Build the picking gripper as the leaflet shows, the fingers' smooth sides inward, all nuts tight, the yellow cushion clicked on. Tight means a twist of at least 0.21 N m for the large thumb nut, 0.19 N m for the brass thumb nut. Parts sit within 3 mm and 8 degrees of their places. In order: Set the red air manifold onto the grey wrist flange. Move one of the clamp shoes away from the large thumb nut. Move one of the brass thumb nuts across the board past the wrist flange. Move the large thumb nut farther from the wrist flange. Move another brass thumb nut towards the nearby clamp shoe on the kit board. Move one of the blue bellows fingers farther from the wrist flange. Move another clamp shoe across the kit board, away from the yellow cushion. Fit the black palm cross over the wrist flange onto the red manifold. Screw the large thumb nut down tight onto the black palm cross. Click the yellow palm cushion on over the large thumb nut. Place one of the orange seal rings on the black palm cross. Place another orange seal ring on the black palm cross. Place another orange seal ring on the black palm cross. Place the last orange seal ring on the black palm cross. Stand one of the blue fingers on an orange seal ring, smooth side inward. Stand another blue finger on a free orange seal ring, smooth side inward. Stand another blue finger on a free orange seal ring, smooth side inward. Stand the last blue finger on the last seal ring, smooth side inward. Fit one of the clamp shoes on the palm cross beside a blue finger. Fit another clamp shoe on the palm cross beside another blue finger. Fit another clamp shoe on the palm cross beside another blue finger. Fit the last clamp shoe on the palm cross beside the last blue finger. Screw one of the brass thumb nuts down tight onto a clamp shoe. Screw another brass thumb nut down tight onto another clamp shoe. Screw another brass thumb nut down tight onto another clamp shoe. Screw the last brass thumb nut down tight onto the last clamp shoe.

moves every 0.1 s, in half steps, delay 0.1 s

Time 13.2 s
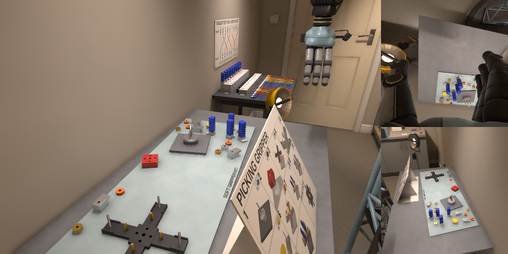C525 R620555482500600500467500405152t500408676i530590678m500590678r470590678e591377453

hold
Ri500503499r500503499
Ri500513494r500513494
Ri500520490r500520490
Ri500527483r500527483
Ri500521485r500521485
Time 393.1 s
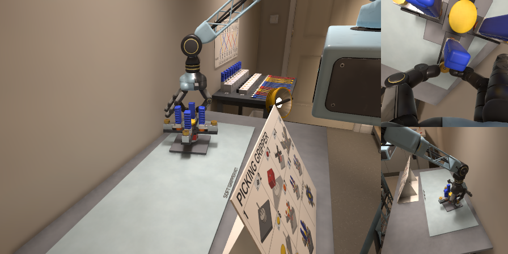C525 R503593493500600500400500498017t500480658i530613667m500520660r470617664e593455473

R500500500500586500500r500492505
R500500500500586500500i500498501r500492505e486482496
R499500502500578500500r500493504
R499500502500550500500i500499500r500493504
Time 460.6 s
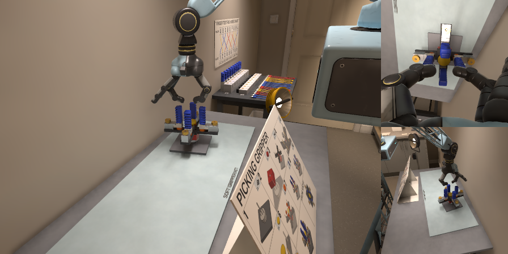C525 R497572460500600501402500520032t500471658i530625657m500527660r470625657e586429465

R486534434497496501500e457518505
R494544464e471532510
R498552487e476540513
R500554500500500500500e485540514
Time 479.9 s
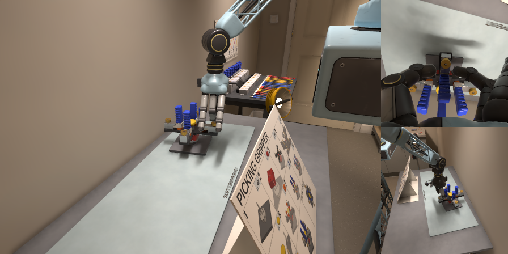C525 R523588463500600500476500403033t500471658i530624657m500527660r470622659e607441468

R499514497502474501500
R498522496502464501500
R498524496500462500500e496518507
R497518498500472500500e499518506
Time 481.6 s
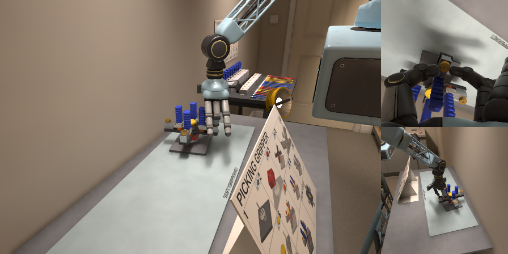C525 R522593462500600500504500400017t500479658i530624657m500520661r470621660e605444470

Rt500502499i500499501m500493497r500503497
Rt500507495i500495504m500483491r500499500
Rt500512492i500493506m500475486r500496503
Rt500514491i500492506m500475485r500494505
R500500500500516500500i500492506m500474485r500495504
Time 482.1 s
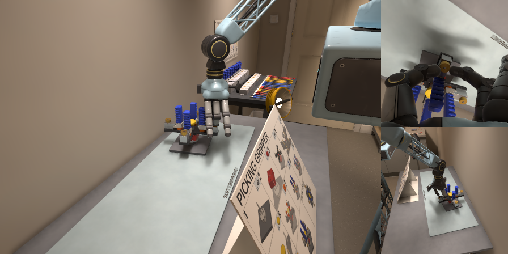C525 R522593462500600500504500400017t500480658i530619662m500520661r470615666e605444469

R500500500500540500500t500515491i500492506r500496503
R500500500500554500500i500492505e504504500
R500502500500558500500i500492505r500497502
R502502501500544500500i500492505
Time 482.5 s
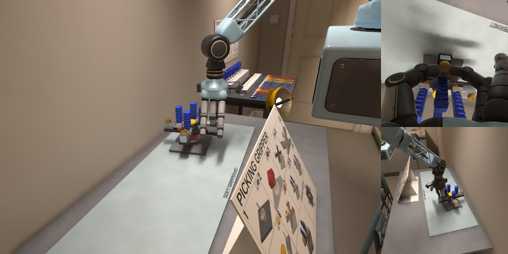C525 R522593462500600501477501403016t500480658i530609669m500520661r470610669e605444469

Ri500492505
Ri500492504r500499500
hold
Rt500513492m500477487r500498501
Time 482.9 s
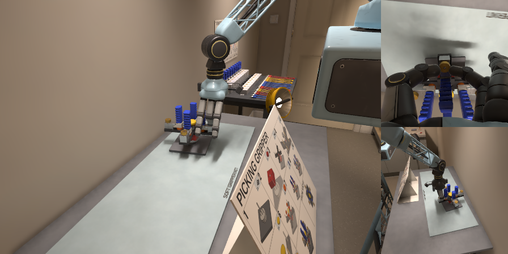C525 R522593462500600501463501407016t500480658i530599675m500519661r470607671e605444469

R500500500t500506497i500501500m500489495r500500501
Rt500499500i500503499m500499500r500501500
Rm500501500
Rt500499500
R499498502t500498500m500502500
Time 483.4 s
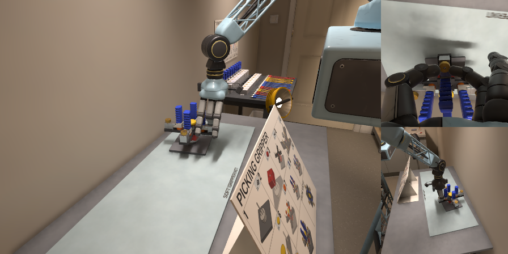C525 R522593462500600501463501407016t500480658i530600674m500519661r470608670e605444469

R500496500t500497500i500507496m500503500r500504497
R500486500t500494500i500515491m500506500r500506496e508494498
R500472500t500493500i500516490m500506499r500513490e513484494
R500458500i500512491r500513490
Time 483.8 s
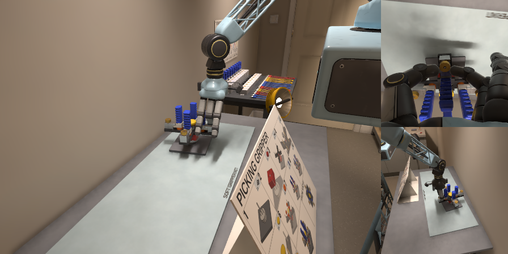C525 R522592462500600501463501407022t500477658i530608670m500522661r470609669e605443469

R501448498t500500499i500510492m500499500r500509493
R499444497t500498500i500509492m500501500r500505495
R498442499r500504496e517462482
R484448504498502499500
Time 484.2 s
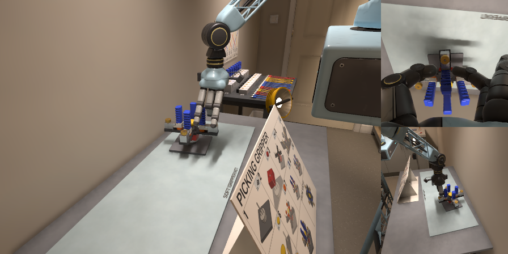C525 R522582462500600501463501407029t500473657i530620661m500525660r470621660e607435466

R461456511497506501500
R429466521498508499500i500504496
R403474526500512500500e434510514
R389484529500512500500i500504496e420526520
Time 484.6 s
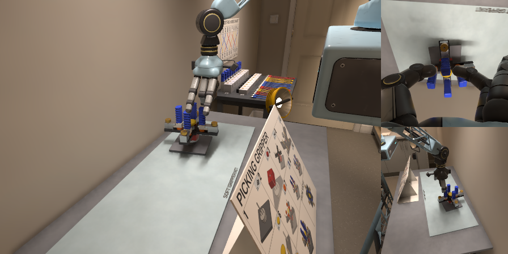C525 R515573464500600500460500408032t500471658i530622660m500527660r470624657e604431465

R387494530500514500500i500503497e416532520
R387502530500514500500e411536517
R387512530500512500500e410540514
R403522526500510500500e418542512
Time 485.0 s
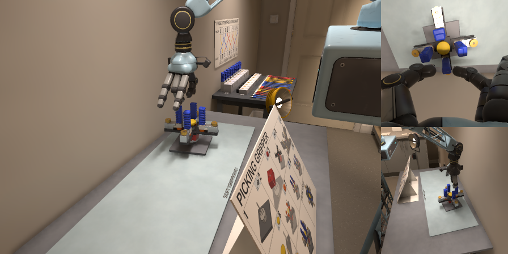C525 R492571471500600499451500413033t500471658i530621660m500527660r470624657e587437469

R427532521502508501500i500503497e434542509
R458546512
R484558504501502503500
R497562501i500503497
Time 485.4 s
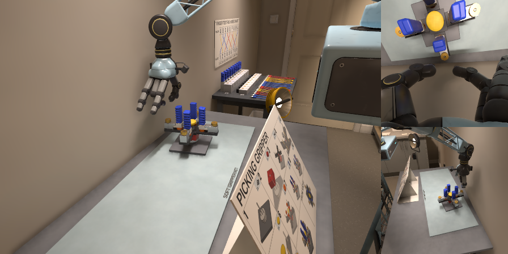C525 R476577475501600499446500416033t500471658i530620661m500527660r470624657e573446471

R502558501e493536508
R503538499502500501500i500503497e492526505
R501516498i500503497e499510502
R501502498i500503497
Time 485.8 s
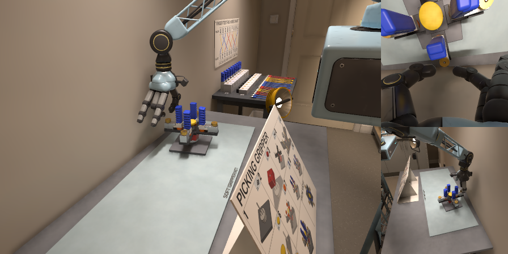C525 R475588475500600499446499416033t500471658i530618662m500527660r470624657e570454472

Ri500503497
hold
R500506500500478500500i500505496
R500514500502446501500e504518505
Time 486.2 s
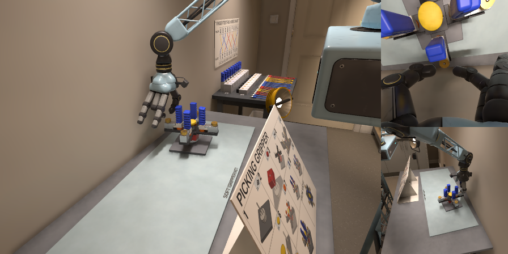C525 R476589475500600499446499416033t500471658i530616665m500527660r470624657e570454472

R502520501503426499500i500506495e508528507
R502522501503422499500t500501500i500506495m500499500
R500516500500444500500t500504500m500496500
R498506499500474500500t500505500m500495500
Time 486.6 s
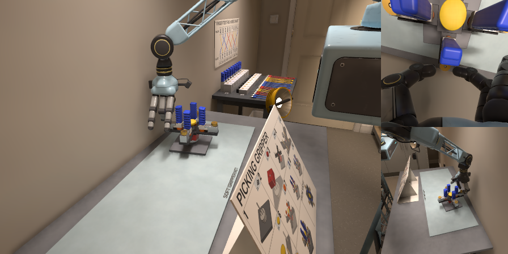C525 R476592475500600500488500401032t500471658i530622660m500527660r470624657e571458473

R500500500m500495500
Rt500503500m500495500
Rt500503500m500495500
Rt500503500m500495500
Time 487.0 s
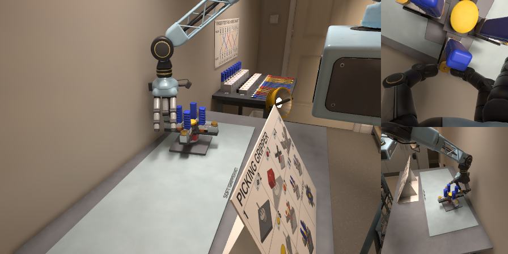C525 R476593475500600500500500400022t500475658i530625657m500521660r470624657e571459473

Rt500504500m500500499
Rt500504499m500500499
Rt500504499
R500500500t500504500
Rt500499500m500498499
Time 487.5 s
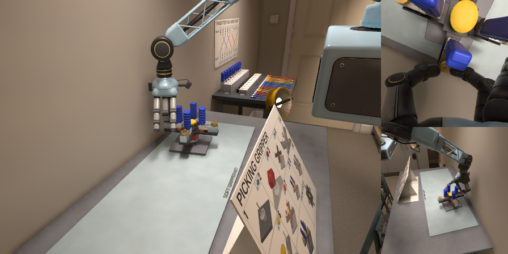C525 R476593475500600500500500400017t500480658i530625657m500521660r470624657e571459473

Rt500505497i500498502m500488495r500496503
Rt500510493i500494505m500480489r500493506
Rt500514491i500492507m500475485r500492506
R500500500500516500500i500492506r500492506
R500500500500540500500t500515491i500492506r500492506e498496499
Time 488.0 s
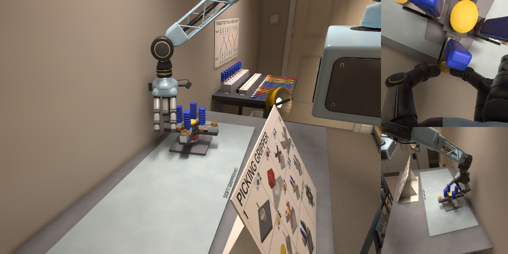C525 R476593475500600500499500400017t500480658i530619662m500520660r470617663e571459473

R500500500500556500500i500492506r500492505
R500500500500558500500i500492505r500492505e497492498
R500500500500542500500i500492505r500492505
R500500500500520500500r500492504
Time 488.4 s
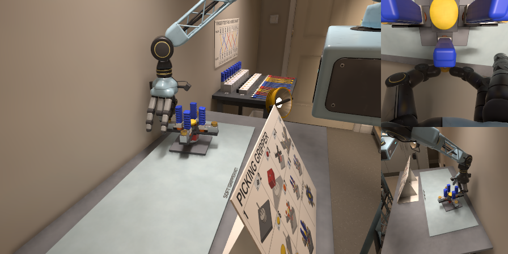C525 R476593475500600501463501407016t500480658i530608670m500520660r470607669e570457473

Ri500494503m500476486r500492504
Rr500493504
Rt500513492i500496502m500478488
Rt500506496i500501500m500490495r500501500
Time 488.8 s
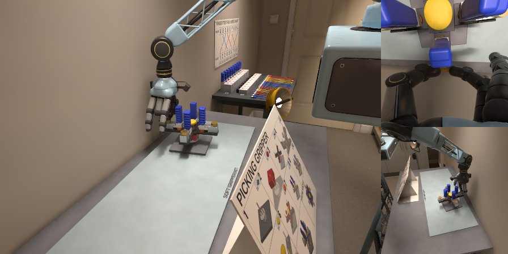C525 R476593475500600501459501409015t500481658i530601673m500519660r470598674e569457473

R500498500t500499500i500503498m500499500r500503498
Rm500501500
Rt500499500i500502499
R500498500t500498500m500502500r500501499
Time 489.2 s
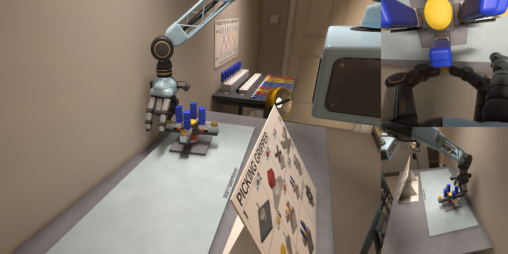C525 R476593475500600500459501409016t500480658i530604672m500520660r470600673e569457473

R500496500t500495500i500507496m500504500r500508495
R500484500t500492500i500513491m500506500r500516491
R498466499t500493500i500514490r500516490
R497446498i500512491r500511493e512470496
R495432497t500501500i500508493m500499500r500509493e517464494
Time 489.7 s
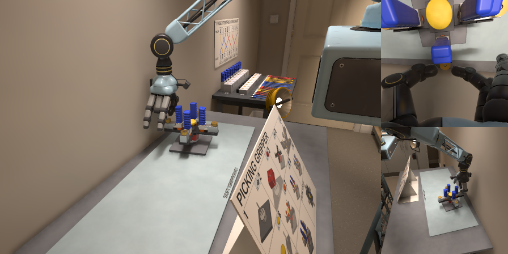C525 R476590475500600501459500409028t500473658i530616664m500525660r470614665e570454472

R494422499t500498500i500505496m500502500r500507495
R494418499498500499500t500495500i500503497m500505500
R492416498t500491501m500509500r500502498e514454488
R496422500t500491502m500508501e516460489
